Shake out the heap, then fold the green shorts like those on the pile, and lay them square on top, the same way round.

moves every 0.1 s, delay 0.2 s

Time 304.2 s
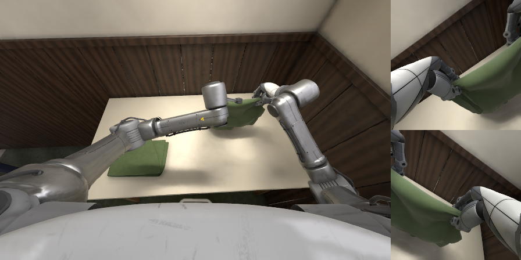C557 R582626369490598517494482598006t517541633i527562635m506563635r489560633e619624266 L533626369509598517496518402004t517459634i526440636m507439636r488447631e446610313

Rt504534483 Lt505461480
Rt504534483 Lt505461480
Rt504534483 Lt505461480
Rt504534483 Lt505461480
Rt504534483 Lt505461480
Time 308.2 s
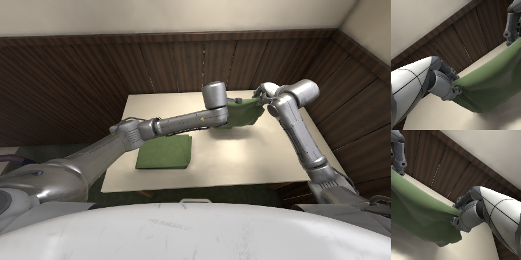C557 R582626369490598517494482598006t517541633i527562635m506563635r489560633e619624266 L533626369509598517496518402004t517459634i526440636m507439636r488447631e446610313

Rt504534483 Lt505461480
Rt504534483 Lt505461480
Rt504534483 Lt505461480
Rt504534483 Lt505461480
Rt504534483 Lt505461480
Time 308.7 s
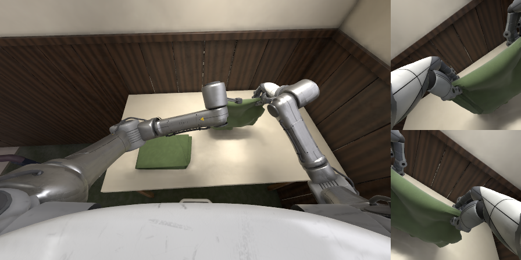C557 R582626369490598517494482598006t517541633i527562635m506563635r489560633e619624266 L533626369509598517496518402004t517459634i526440636m507439636r488447631e446610313

Rt504534483 Lt505461480
Rt504534483 Lt505461480
Rt504534483 Lt505461480
R496498500t504534483 L496498500t505461480
R492497501t504534483 L492497501t505461480
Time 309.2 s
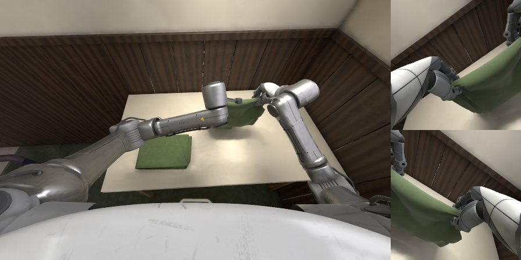C557 R582626369490598517494482598006t517541633i527562635m506563635r489560633e619624266 L533626369509598517496518402004t517459634i526440636m507439636r488447631e446610313

R487495504t504534483 L486496503t505461480
R482494506t504534483 L482495505t505461480
R477493507t504534483 L478494507t505461480
R475494508t504534483 L475493508t505461480
R474493509500499500500t504534483 L473493508t505461480
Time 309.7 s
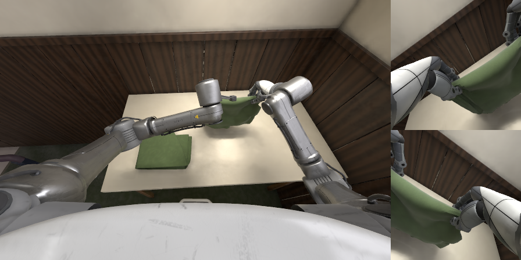C557 R576624372490598517494482598006t517541633i527562635m506563635r489560633e616625270 L527624371509598517496518402004t517459634i526440636m507439636r488447631e442610313

R473493508t504534483 L473494508500499500500t505461480e478495501
R473494508t504534483 L473494508t505461480e478494501
R473494508t504534483 L473494508t505461480e479495499
R472495508t504534483 L473495507t505461480e479496497
R473495508t504534483 L473495507t505461480e479495497
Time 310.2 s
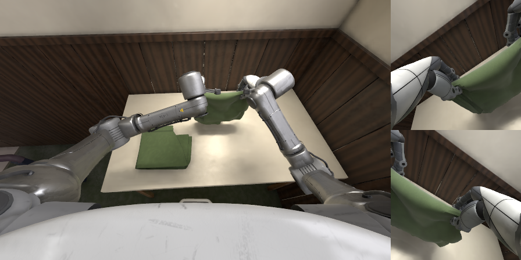C557 R562622377490598516494483598005t517541633i527562635m506563635r489560633e608625280 L513621376509598517497518402004t517459634i526440636m507439636r488447631e431608312

R473495508t504534483 L473496507t505461480
R473496508500499500500t504534483 L473496508t505461480
R473497508t504534483 L473497507t505461480
R473496507t504534483 L473497507t505461480
R474497507t504534483 L473497507500499500500t505461480
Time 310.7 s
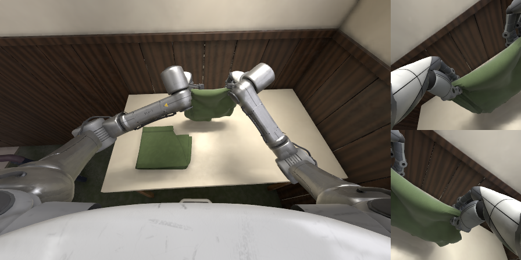C557 R548620382490598516493483598005t517541633i527562635m506563635r489560633e598624289 L499620381509598517497518402004t517459634i526440636m507439636r488447631e420606310

R474497507501499499500t504534483 L474498507t505461480
R474498507t504534483 L474498506t505461480e480493495
R473498507t504534483 L473498506t505461480
R473498506t504534483 L473498506t505461480
R474498506t504534483 L474499506t505461480
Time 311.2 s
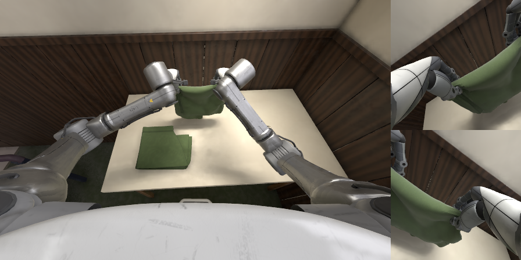C557 R533620387491598516492483598005t517541633i527562635m506563635r489560633e588622296 L484620385509598517498517402004t517459634i526440636m507439636r488447631e409604307

R474499506500499501500t504534483 L474499506t505461480
R474500507t504534483 L474499506t505461480
R474501506t504534483e488491513 L474500506500499500500t505461480
R474500506t504534483e495487516 L474501506t505461480
R475501506t504534483e492487514 L474502506t505461480
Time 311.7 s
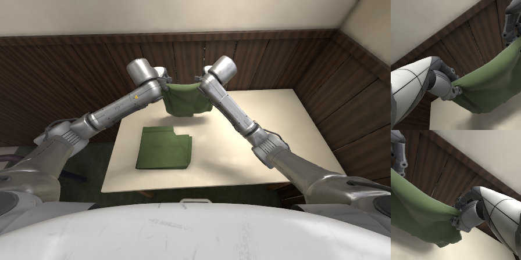C557 R519620391490598516492483598005t517541633i527562635m506563635r489560633e578620301 L470620390509598517498517402004t517459634i526440636m507439636r488447631e400602302

R475501506501499500500t504534483e490488513 L474501506t505461480
R474501505t504534483e492486514 L474501505t505461480
R474502505t504534483e493484516 L474502505t505461480
R475502506t504534483e493482516 L474502505t505461480
R475503506t504534483e492482515 L474503505t505461480
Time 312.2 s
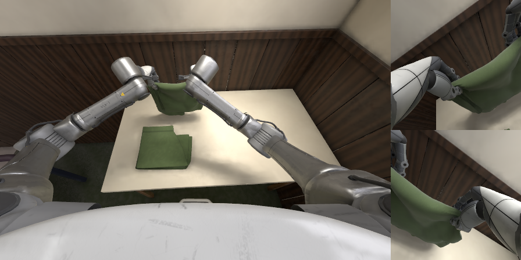C557 R504621395490598517491483598005t517541633i527562635m506563635r489560633e573613309 L455621393509598517498517402004t517459634i526440636m507439636r488447631e392599297

R475503505t504534483e490482515 L474503505t505461480
R475504505t504534483e485486511 L474504505500499500500t505461480
R477503505500499501500t504534483e481490507 L477503504t505461480
R479503503t504534483e481493504 L479503503t505461480
R484502502t504534483 L484502502t505461480
